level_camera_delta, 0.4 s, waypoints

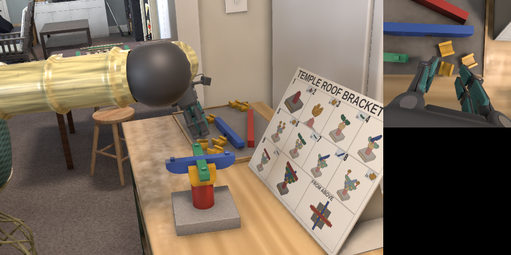R -13 483 1185, 30 96 -1, -2 0 -100, 48. Camera 560, -3 38 93, 100 7 0

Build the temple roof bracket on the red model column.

R500538499
